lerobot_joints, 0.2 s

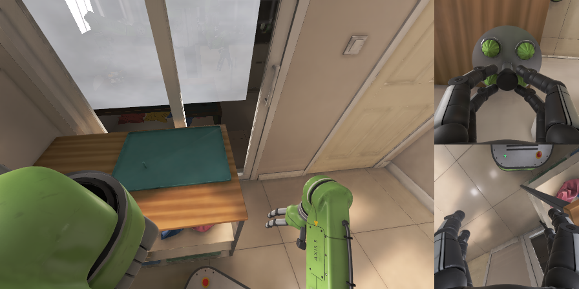R joints -15 -51 96 74 105 165 30, 369 -119 60, 0 0 -100, 0 100 0, 126, tips 18 -74 147, 18 74 147, -18 74 147, -18 -74 147. L joints 95 67 26 21 118 150 57, 25 812 210, 0 0 -100, -83 -56 0, 27, tips 18 21 146, 18 -21 147, -18 -21 147, -18 22 146. Torso joints 632. Base. Head 25 46. Camera 104 37 660, 63 29 -72, 42 -91 0
{"right_j1.pos": -14.8, "right_j2.pos": -51.2, "right_j3.pos": 95.7, "right_j4.pos": 73.8, "right_j5.pos": 105.0, "right_j6.pos": 164.8, "right_j7.pos": 29.7, "right_grip.pos": 100, "right_thumb_x.pos": 18.4, "right_thumb_y.pos": -73.8, "right_thumb_z.pos": 146.7, "right_index_x.pos": 18.4, "right_index_y.pos": 73.7, "right_index_z.pos": 146.7, "right_middle_x.pos": -18.4, "right_middle_y.pos": 73.7, "right_middle_z.pos": 146.7, "right_ring_x.pos": -18.4, "right_ring_y.pos": -73.7, "right_ring_z.pos": 146.7, "left_j1.pos": 95.1, "left_j2.pos": 66.7, "left_j3.pos": 26.0, "left_j4.pos": 20.8, "left_j5.pos": 118.4, "left_j6.pos": 149.6, "left_j7.pos": 57.5, "left_grip.pos": 21, "left_thumb_x.pos": 18.4, "left_thumb_y.pos": 21.4, "left_thumb_z.pos": 146.4, "left_index_x.pos": 18.4, "left_index_y.pos": -21.4, "left_index_z.pos": 146.7, "left_middle_x.pos": -18.4, "left_middle_y.pos": -21.4, "left_middle_z.pos": 146.8, "left_ring_x.pos": -18.4, "left_ring_y.pos": 21.5, "left_ring_z.pos": 146.4, "t1.pos": 631.9, "forward.pos": 0.0, "left.pos": 0.0, "turn_left.pos": 0.0, "pan.pos": 25.0, "tilt.pos": 45.8}

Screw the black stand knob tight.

{"right_j1.pos": -14.8, "right_j2.pos": -51.3, "right_j3.pos": 95.8, "right_j4.pos": 73.7, "right_j5.pos": 105.0, "right_j6.pos": 164.9, "right_j7.pos": 29.7, "right_grip.pos": 100, "right_thumb_x.pos": 18.4, "right_thumb_y.pos": -73.8, "right_thumb_z.pos": 146.7, "right_index_x.pos": 18.4, "right_index_y.pos": 73.6, "right_index_z.pos": 146.7, "right_middle_x.pos": -18.4, "right_middle_y.pos": 73.6, "right_middle_z.pos": 146.7, "right_ring_x.pos": -18.4, "right_ring_y.pos": -73.6, "right_ring_z.pos": 146.7, "left_j1.pos": 95.2, "left_j2.pos": 66.5, "left_j3.pos": 25.9, "left_j4.pos": 21.6, "left_j5.pos": 117.6, "left_j6.pos": 150.8, "left_j7.pos": 83.6, "left_grip.pos": 21, "left_thumb_x.pos": 18.4, "left_thumb_y.pos": 21.1, "left_thumb_z.pos": 146.7, "left_index_x.pos": 18.4, "left_index_y.pos": -21.2, "left_index_z.pos": 146.8, "left_middle_x.pos": -18.4, "left_middle_y.pos": -21.3, "left_middle_z.pos": 146.9, "left_ring_x.pos": -18.4, "left_ring_y.pos": 21.6, "left_ring_z.pos": 146.4, "t1.pos": 631.6, "forward.pos": 0.0, "left.pos": 0.0, "turn_left.pos": 0.0, "pan.pos": 24.9, "tilt.pos": 45.8}
